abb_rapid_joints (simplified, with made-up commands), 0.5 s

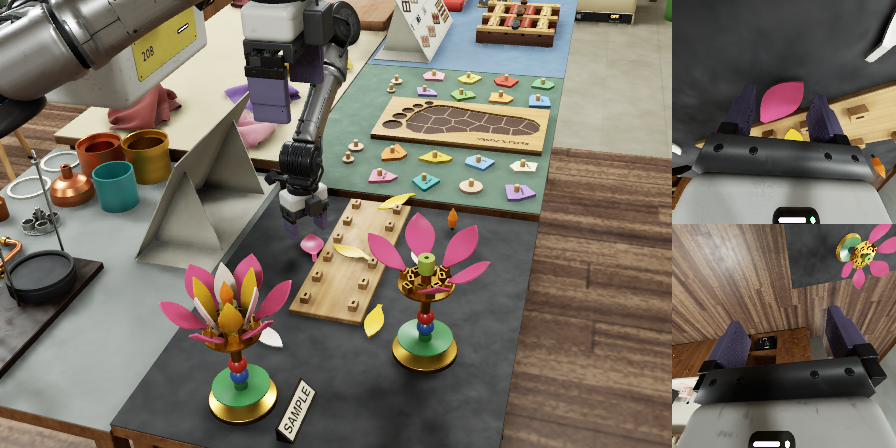R joints 111 64 -86 101 104 -110 40, 469 -388 650, 0 0 -100, 0 100 0, 94. L joints 41 44 -113 109 28 -58 56, 228 211 40, 0 0 -100, 58 81 0, 64. Torso joints 553. Base. Camera 761 -1086 975, -28 78 -55, 95 31 -5
T_ROB_R: MoveAbsJ [111.2,64.3,-86.2,101.1,104.1,-110.4,39.7], v10, fine, tool0;
T_ROB_R: g_MoveTo 94.0;
T_ROB_L: MoveAbsJ [41.3,44.2,-112.8,109.1,28.1,-58.4,56.3], v10, fine, tool0;
T_ROB_L: g_MoveTo 63.8;
Set_torso [553.4];
Set_base [0.0,0.0,0.0];

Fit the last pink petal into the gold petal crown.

T_ROB_L: MoveAbsJ [39.6,42.5,-112.4,104.6,27.7,-56.0,55.8], v40, fine, tool0;
